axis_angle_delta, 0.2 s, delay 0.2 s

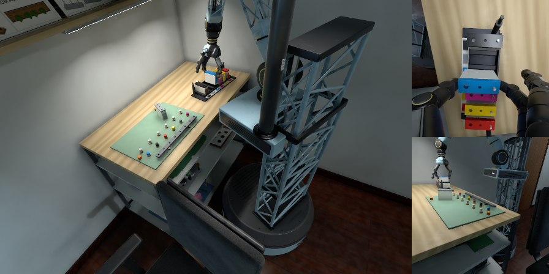R 607 -67 936, -4 16 -99, 98 20 -1, 78, tips 0 -54 176, 30 95 176, 0 47 178, -30 95 176. Base. Camera -406 684 1606, 60 -38 -70, -61 -79 -9

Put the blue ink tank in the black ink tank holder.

position: 0.3 0.0 -0.2; rotation: -0.24 -0.88 -0.41 0.4; gripper: 6.3; thumb: 0.0 3.0 -0.5; index: 0.0 0.1 0.0; middle: 0.0 -4.4 -1.3; ring: 0.0 0.0 0.0
base: 0.0 0.0 0.0
